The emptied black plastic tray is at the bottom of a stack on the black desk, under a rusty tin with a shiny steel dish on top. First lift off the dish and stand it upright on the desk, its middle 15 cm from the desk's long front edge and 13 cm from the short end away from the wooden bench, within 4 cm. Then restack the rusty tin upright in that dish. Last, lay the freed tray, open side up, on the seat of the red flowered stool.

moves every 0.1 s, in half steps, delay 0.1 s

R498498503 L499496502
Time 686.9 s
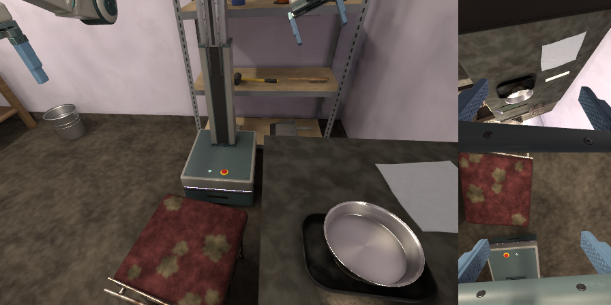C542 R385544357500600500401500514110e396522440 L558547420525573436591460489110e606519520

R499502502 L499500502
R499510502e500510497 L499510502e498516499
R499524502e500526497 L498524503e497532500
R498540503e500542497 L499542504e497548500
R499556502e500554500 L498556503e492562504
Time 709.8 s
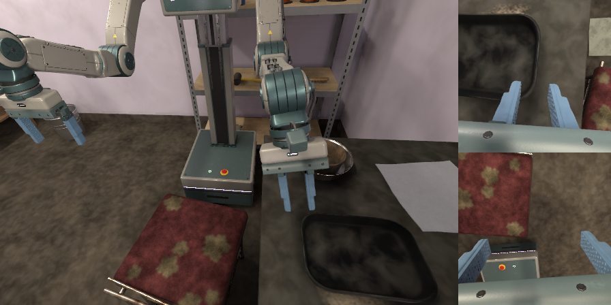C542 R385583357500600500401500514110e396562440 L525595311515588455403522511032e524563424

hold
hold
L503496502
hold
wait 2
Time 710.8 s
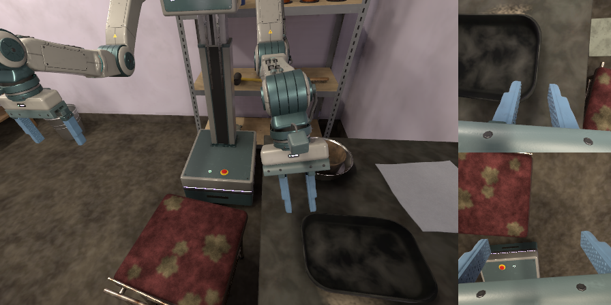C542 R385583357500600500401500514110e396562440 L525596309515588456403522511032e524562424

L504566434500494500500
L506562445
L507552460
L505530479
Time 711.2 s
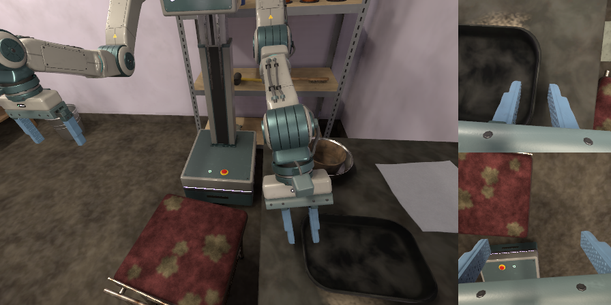C542 R385583357500600500401500514110e396562440 L526608298516589457403522508032e522545412

hold
hold
L500496507497500500468
hold
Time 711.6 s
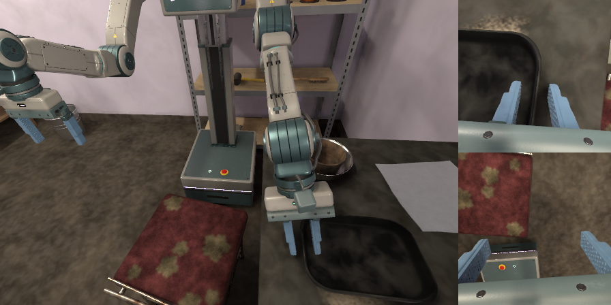C542 R385583357500600500401500514110e396562440 L526610296516588456403522508032e522538409

L501496508500500500500
hold
L501494506
hold
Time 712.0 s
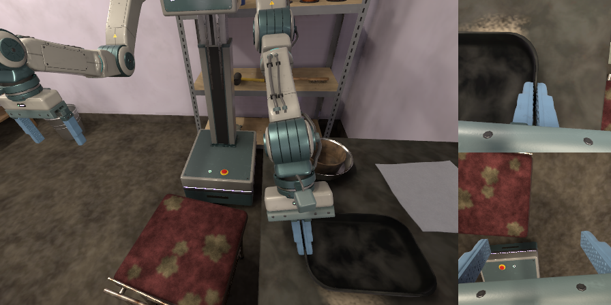C542 R385583357500600500401500514110e396562440 L526610296516588456403522508003e522539409

hold
hold
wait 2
L500464507
L495434511498502499500
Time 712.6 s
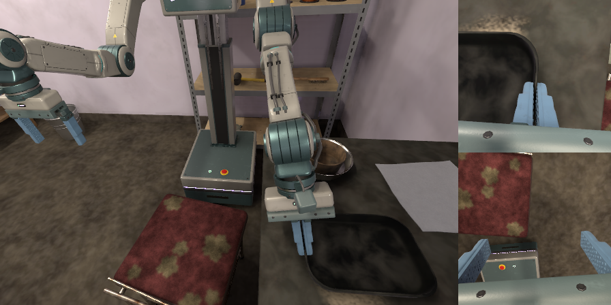C542 R385583357500600500401500514110e396562440 L526610296516588456403522508003e522538409

L474414528498512499500
L451412551498522499500
L423430572500534500500
L403454590500544500500
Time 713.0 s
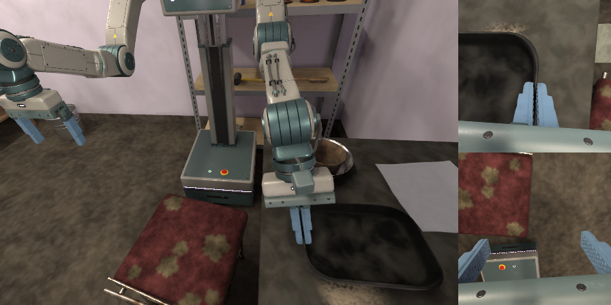C542 R385583357500600500401500514110e396562440 L522599300514588455403522514003e521553417

L391476596500550500500
L389490598500554500500
L393494593500554500500
L398496589500556500500
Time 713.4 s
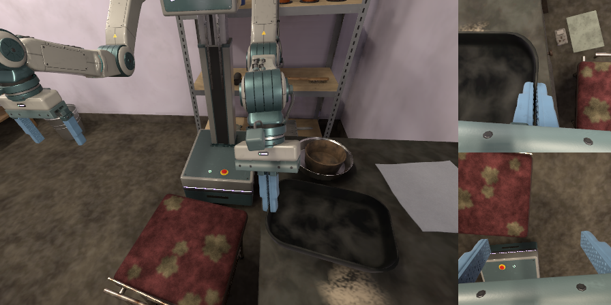C542 R385583357500600500401500514110e396562440 L509595312503588453409522534003e518565426

L402498584500556500500
L406500582498556499500
L410506580498556499500
L412510580498554499500
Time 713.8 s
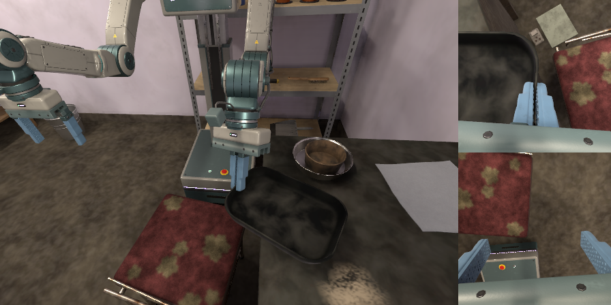C542 R385583357500600500401500514110e396562440 L492595327488588454425522562003e511575438

L416520578500554500500
L422526577500554500500
L426534575500554500500
L432542574500554500500
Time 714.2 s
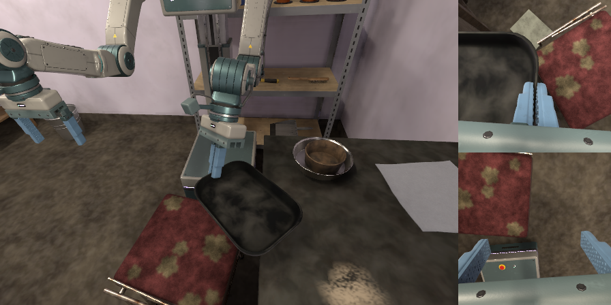C542 R385583357500600500401500514110e396562440 L479598338476588460446522581003e506580446

L435550572500554500500
L439558570500556500500
L446566567500556500500
L449570564500554500500
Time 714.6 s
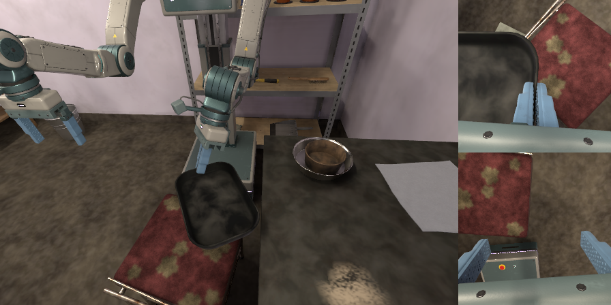C542 R385583357500600500401500514110e396562440 L469606349465588469471522593003e502583452

L454576563499554502500
L458582561497554500500
L464588560497554500500
L466594557497554500500
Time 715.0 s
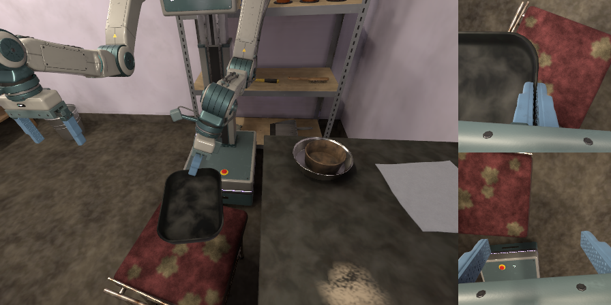C542 R385583357500600500401500514110e396562440 L462617357458588479496522598003e501585456

L470600555500554500500
L473606554500554500500
L477614552500554500500
L480624552499554502500
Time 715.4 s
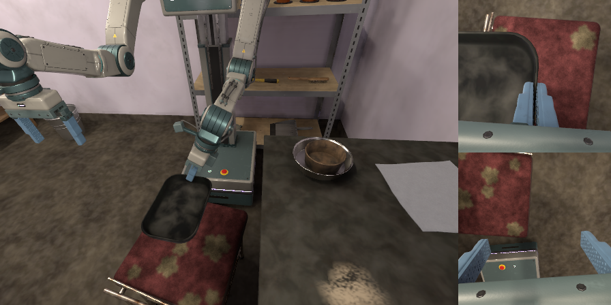C542 R385583357500600500401500514110e396562440 L457632365454588492524522595003e501586459

L484634553499552502500
L488640551497548500500
L489640549498538499500
L493636544498526499500
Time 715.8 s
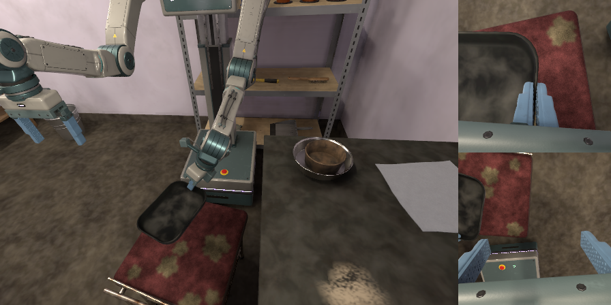C542 R385583357500600500401500514110e396562440 L454653373453588505550522584003e501585456

L493616537498516499500
L495596531
L498564520
hold
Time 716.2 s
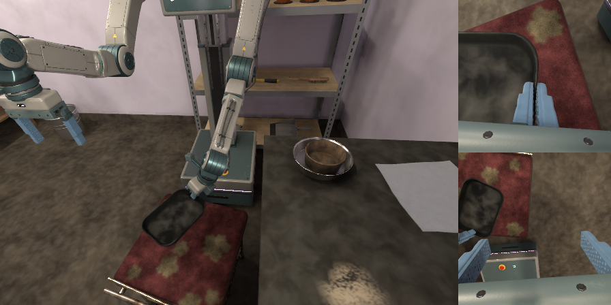C542 R385583357500600500401500514110e396562440 L452674379455588511560521577003e501580448

hold
L502500504
L502496504499500502500
hold
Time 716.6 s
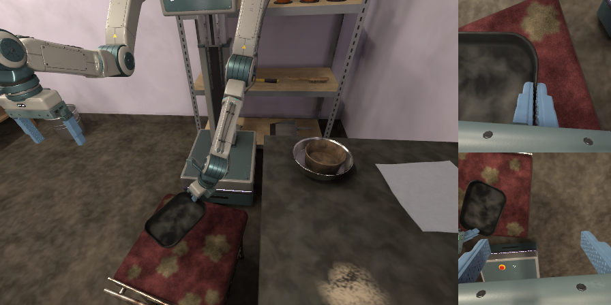C542 R385583357500600500401500514110e396562440 L452677380455589510560522577003e501579447

hold
hold
R500502503 L500502503e500498490
R500514503e500514497 L500514503e500512493
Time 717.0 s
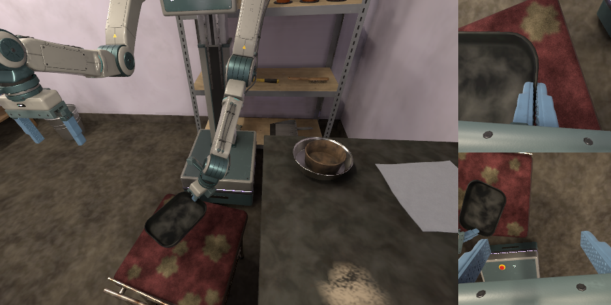C542 R385583357500600500401500514110e396562440 L452677380454588510560522577003e501580448

R500532503e500532497 L502532501e500528490
R502552501e501548498 L502550501e499540487
R502566501e500558500 L500564500e499538474
R502566501e500558500 L500564500e498544479
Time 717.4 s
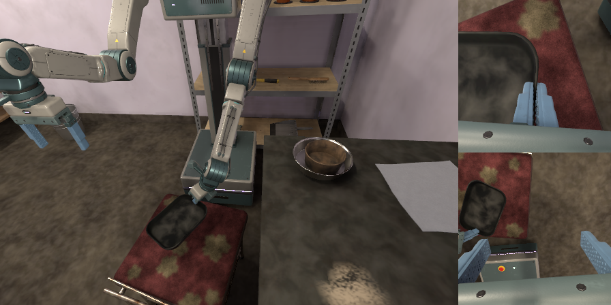C542 R384589357500600500401500514110e396566440 L453683380454588510560522577003e501583447

R502564501e500558500 L500562500e500548483
R500558503e500558497 L502556501e500554493
R502556504e500558497 L500554503e501556496
R500554503e500556497 L500554503e501556496
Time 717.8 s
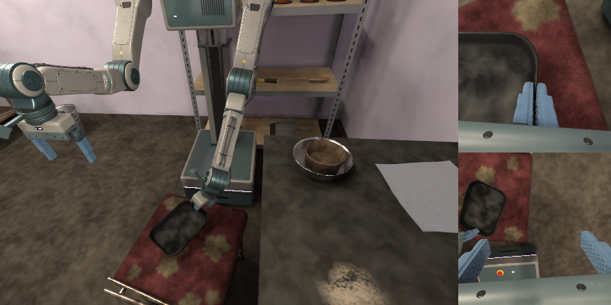C542 R385599357500600500401500514110e396575441 L452693380454588510560522577003e501590445

R500554503e500556497 L500554503e500558497
R502548501e499554494 L500546503e501566508
R502534501e499544494 L502532501e501562516
hold
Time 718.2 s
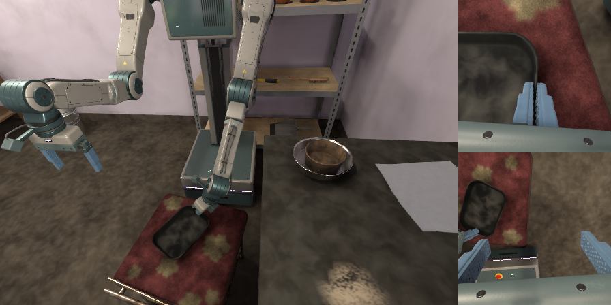C542 R385608357500600500401500514110e396584441 L452702380454588510560522577003e501600445

hold
L500498503
R500498503
hold
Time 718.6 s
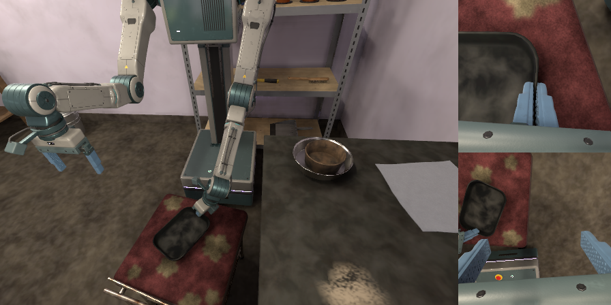C542 R385609357500600500401500514110e396588440 L452703380454588510560522577003e501606447

hold
L500498503500500500525
hold
hold
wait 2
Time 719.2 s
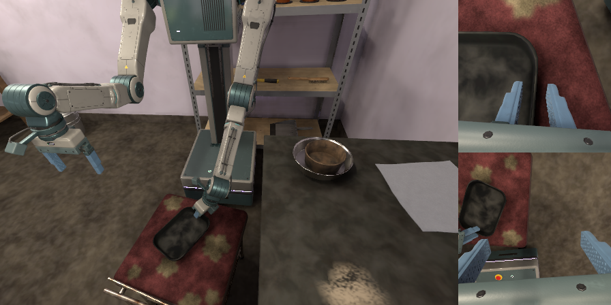C542 R385609357500600500401500514110e396588440 L452703380455588510560522577028e501606447

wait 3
R502494501 L502492501e500492493
R502482501e500482497 L502482501e500480493
R502464501e500464497 L502464501e501464496
R502444501e500450497 L500446503e500454500
R500432503e499440494 L500432503e500450507
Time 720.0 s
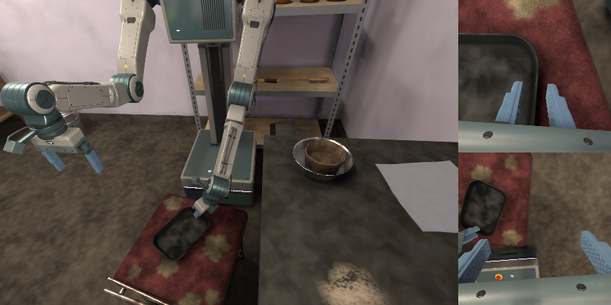C542 R385607357500600500401500514110e396584440 L452701380455588510560522577028e501602448

R500432503e498438496 L500430503e501446506
R500434503e500438497 L500432503e500444503
R500438503e500438497 L500438503e501438496
R502440501e500440497 L500440503e500436493
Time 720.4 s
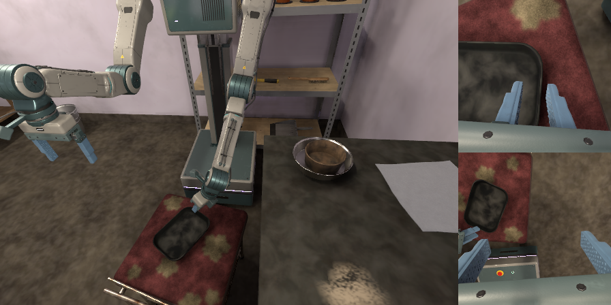C542 R385598357500600500401500514110e396577440 L452692380455589510560522577028e501597449

R502440501e500440497 L500440503e501436491
R502440501e500440497 L500440503e500438493
R500446503e500442500 L502446501e501434486
R500460503e500452503 L502460501e501434478
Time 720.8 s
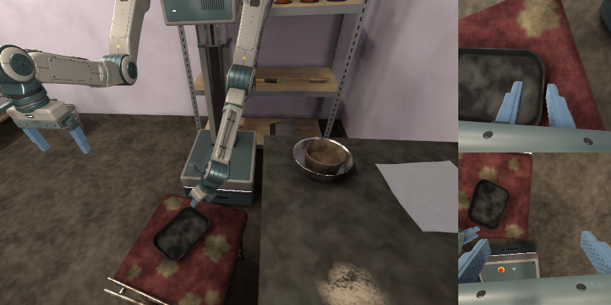C542 R385589357500600500401500514110e396569440 L452683380455588510560522577028e501588449

L502476501e501452478
Le502472484
hold
hold
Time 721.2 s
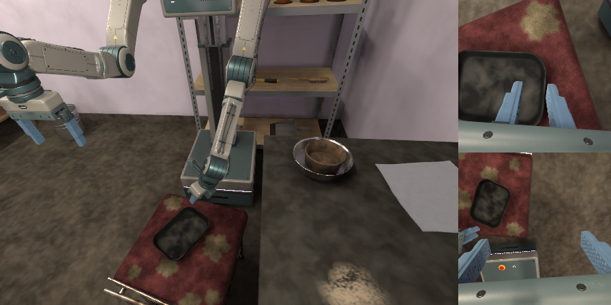C542 R385584357500600500401500514110e396563440 L452679380454588510560522577028e501581447

hold
hold
hold
hold
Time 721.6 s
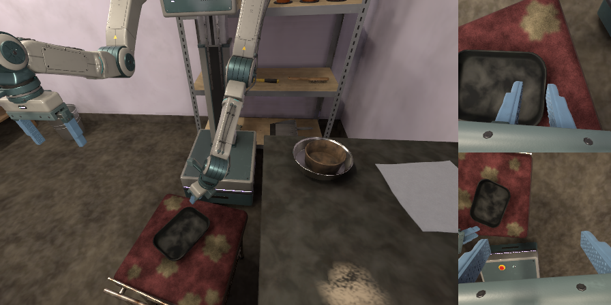C542 R384584357500600500401500514110e396563440 L452679380455588510560522577028e501581447

hold
hold
hold
hold
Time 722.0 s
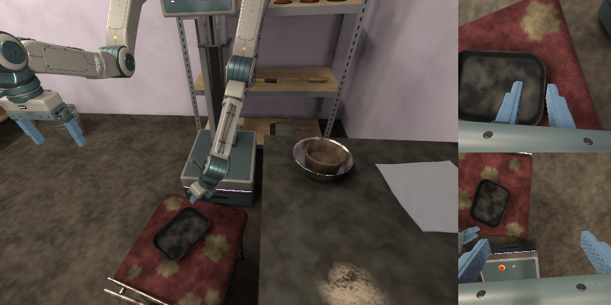C542 R384584357500600500401500514110e396563440 L452679380455588510560522577028e501581447

done
